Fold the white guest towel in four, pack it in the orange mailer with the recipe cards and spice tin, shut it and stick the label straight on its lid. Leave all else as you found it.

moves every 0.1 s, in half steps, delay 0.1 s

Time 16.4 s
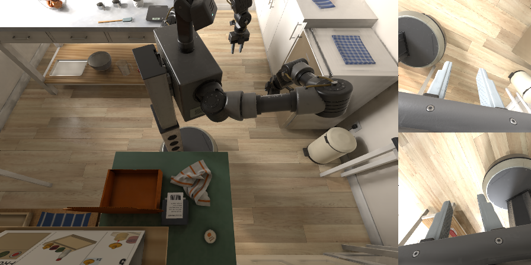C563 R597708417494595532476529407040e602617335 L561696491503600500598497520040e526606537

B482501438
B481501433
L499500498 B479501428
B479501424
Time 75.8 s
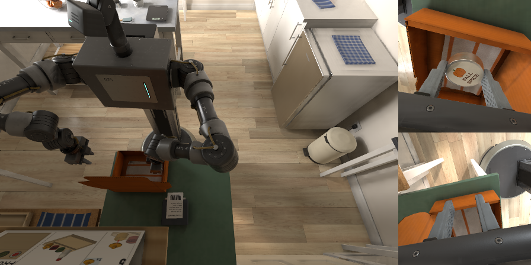C563 R375703318500600500498500600035e320609318 L445724315475597500501500400054e519631300

L462572494e460564490
L487578495e483566497
L499574498
L504558498498500501517
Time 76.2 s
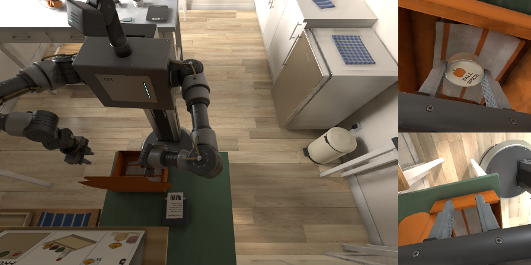C563 R375703318500600500498500600035e320609318 L438738314474597500501500400054e509643297

L503532501
L503512501
hold
hold
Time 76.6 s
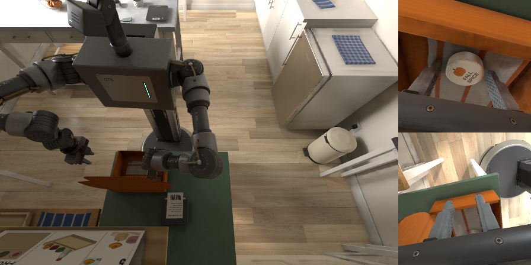C563 R375703318500600500498500600035e320609318 L438744314474597499501500400071e509650298

hold
L500460500
L500422500
L500400500
L500402500e499412503
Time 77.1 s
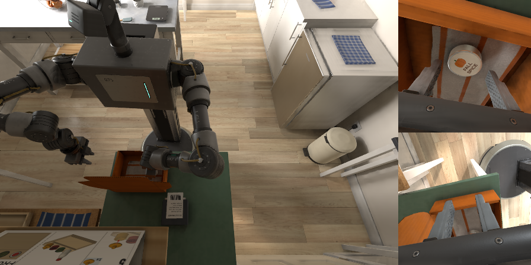C563 R375703318500600500498500600035e320609318 L438734314474596499501499400071e510640297

L500402500e503408507
L500410500
L500440500
hold
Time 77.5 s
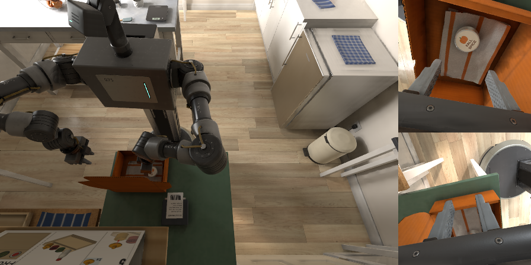C563 R375703318500600500498500600035e320609319 L438715314474596499501499400071e511624299

hold
hold
hold
B500500501
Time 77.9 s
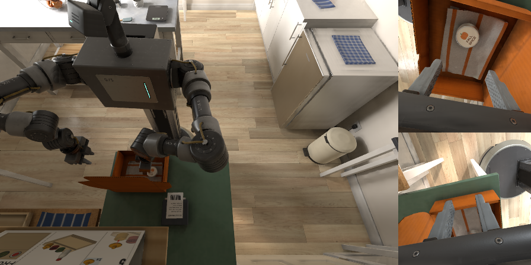C563 R375703318500600500498500600035e320609319 L438714314474597499501500400071e511624299

B500500511
B500500528
R504500498 B500500545
L506500499 B500500553
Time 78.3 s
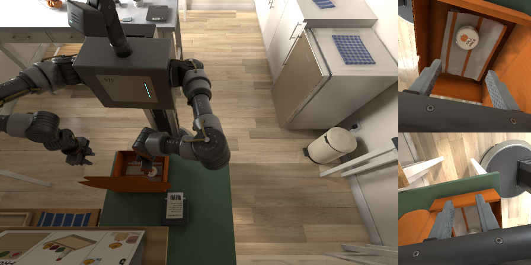C563 R379703316500600500494500600035e326609311 L442714315474597498506500400071e518624305

B500500550
B500500536
B500500517
R492500502 L492498502
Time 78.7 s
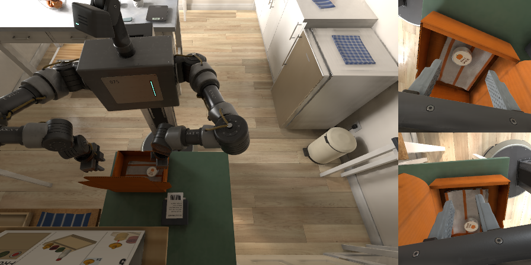C563 R392703310500600500482500598035e337609302 L455714317474596495517500402071e528624314

hold
L497500499
hold
hold
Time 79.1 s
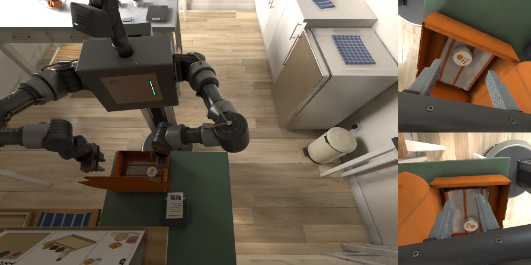C563 R391703310500600500481500598035e337609301 L454714317475597495518499402071e529624315

hold
hold
R493502499501502497514 L501498502499504498494
R470514497507506481500 L513490505498522492500
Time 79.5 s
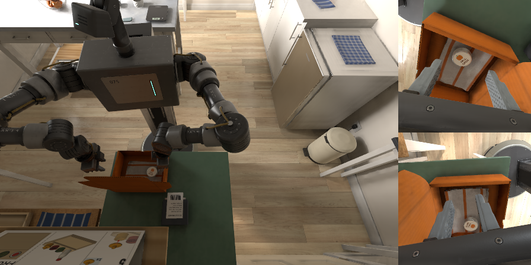C563 R392703310500600500481500598035e337609301 L454714317474597495518500402071e529624315

R444524493513512463528 L527482510498540486489
R423532492516516450500 L529478511497550479500
R416532491516516448514 L526476512496554478494
R421530491514516449500 L530478512497554479500
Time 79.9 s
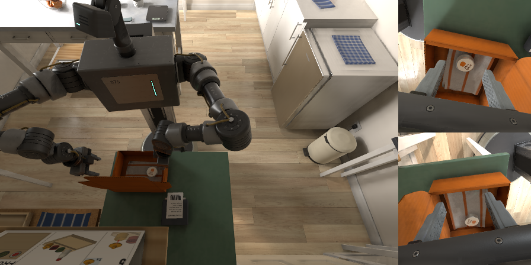C563 R383707309522597507488496599063e309621312 L459711319482598498494497400060e527619315

R429526489515516451513 L537478509498554481495
R435526484515514453500 L540480505498554486500e489462510
R437528474513514456509 L536480501499554487500
R443530463507512463500 L532482498498554490500
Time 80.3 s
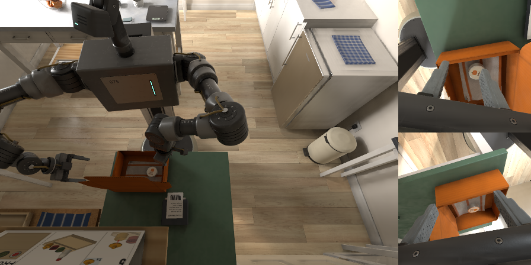C563 R366714306558581513496486599096e283639341 L467706321496600500452498412049e524610317

R454532449502510471500 L531482494499556494496
R472534431498508481500 L533484491499558498500
R488536417493506490500e523510456 L534486488500558500500
R502538406488504497500e534508440 L534486488500556500500
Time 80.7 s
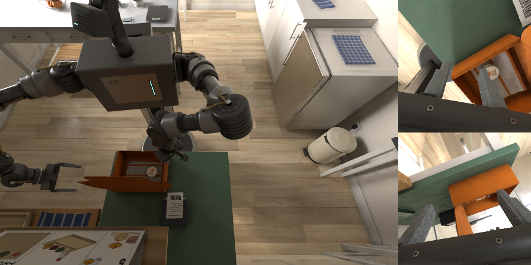C563 R357721294573568510500486599098e284643339 L473703319500600500422500438045e530607320

R509540396485502501500 L532484489500556500495
R518538397486502502500 L530484488500558500500
R528532400488502503500 L530486488499558498500e526486519
R543528403488502503500 L532484489499558498500e525484519
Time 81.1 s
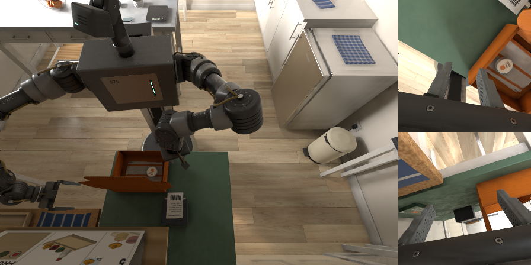C563 R358728277573568504501493600098e291646329 L479700317500600500405500469040e535606323

R554524408490502502500 L532484489500556500495e527488520
R567518413 L532484489500556500500e527492520
R578514417 L528486489500554500500e526494519
R584512421 L517490494500536500500e517496512
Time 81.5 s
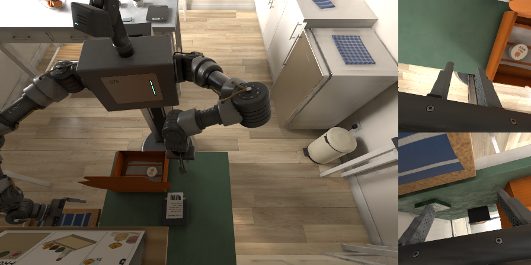C563 R370733256572569499501499600098e308652311 L486696315500600500401500514035e541603328

R585512422 Le507498506
R585510422
R586510424 L500500500
R587510422
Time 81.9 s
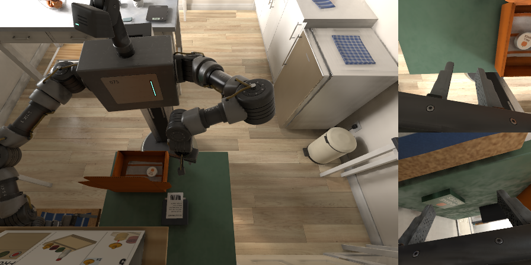C563 R387736240572569499501499600098e330657299 L487696314500600500403500525035e542603329

R581512429
R556508454
R525502482
hold
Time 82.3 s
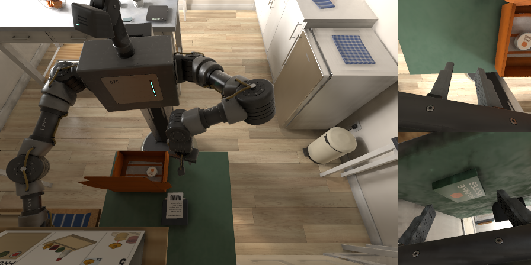C563 R400738228572569500501499600098e350662294 L488696314500600500403500524035e542603329

hold
hold
hold
R504500498 L504502498
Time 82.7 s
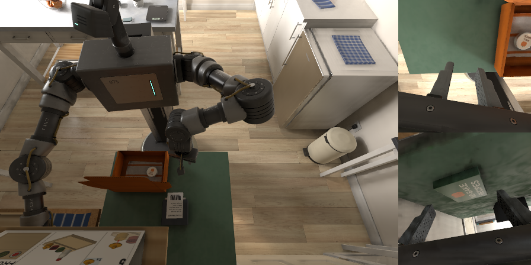C563 R400737228572569499502500600098e350662294 L487695314500600500403500524035e542603329

R504498498
L500500500
hold
hold
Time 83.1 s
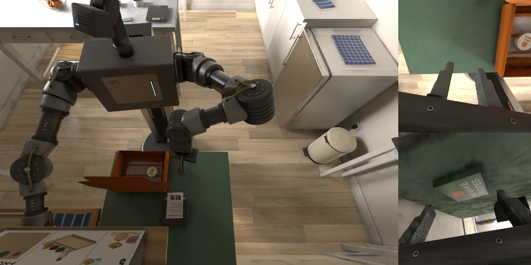C563 R400737228572569499502500600098e351662294 L488696314500600500403500524035e542603329

hold
R524522504
R543540506500500500491
R547544507
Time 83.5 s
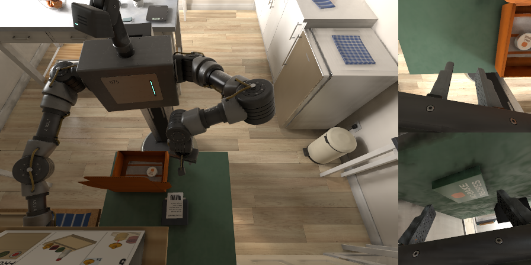C563 R403740228572569499502500600098e352663294 L487696314500600500403500524035e542603329

R533532500
R520518500
hold
hold
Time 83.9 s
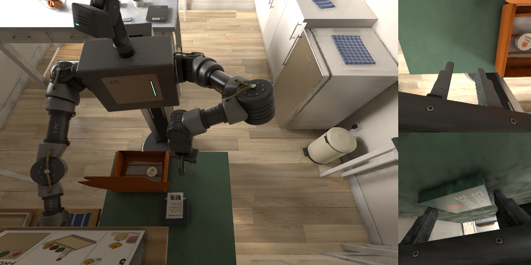C563 R409746228572569499502500600089e361670295 L488696314500600500403500524035e542603329

R498500501500500500460
R500500500500500500460
R502500499498500501460
R503500501498500501490
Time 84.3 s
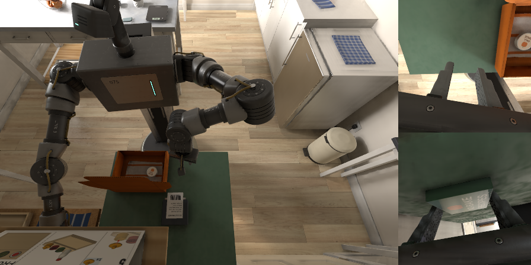C563 R409746228572569499502500600074e361670295 L488696314500600500403500524035e542603329

R500500500500500500490
R498500501500500500490
R500500500500500500500
R500500500
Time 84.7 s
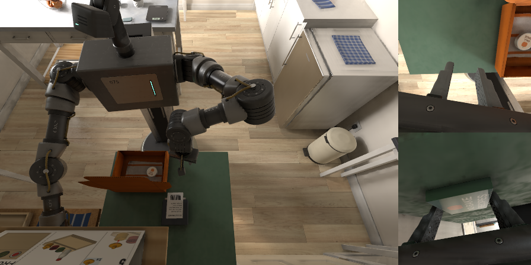C563 R409746228572569499502500600074e360669295 L488696314500600500403500524035e542603329

hold
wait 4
R498500501
hold
hold
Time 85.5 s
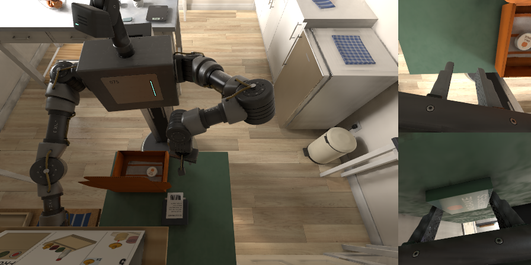C563 R409746228572569499502500600074e361670295 L488696314500600500403500524035e542603329

R498500501
hold
R498496501
R493470503
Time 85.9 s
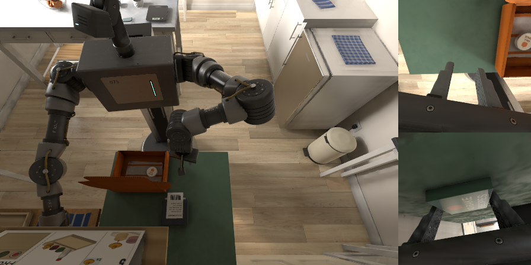C563 R409746229572569499502500600074e360669295 L488696314500600500403500524035e542603329

R481444511
R455444532
R429466555
R412482568e366464534
